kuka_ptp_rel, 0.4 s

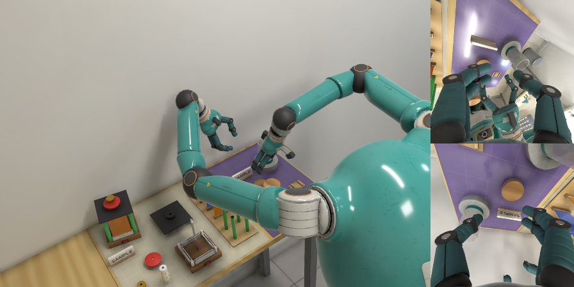R joints 107 35 -79 105 70 -79 -14, 481 50 107, 34 12 -93, -34 94 -1, 68, tips 0 -43 146, 12 42 147, -12 42 147. L joints 85 43 -32 65 -86 102 -28, 583 122 177, -15 -51 -85, 43 -80 41, 38, tips 0 28 146, 12 -27 146, -12 -27 147. Torso joints 438. Base. Camera -524 705 1161, 71 -34 -62, -50 -86 -11

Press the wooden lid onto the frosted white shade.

R: PTP_REL {A1 -2.59, A2 -5.21, A3 -3.02, A4 -4.65, A5 -0.99, A6 2.71, A7 -1.10}
R: GRIP(68.6)
L: PTP_REL {A1 -0.07, A2 -0.03, A3 -0.02, A4 -0.03, A5 -0.01, A6 -0.03, A7 -0.04}
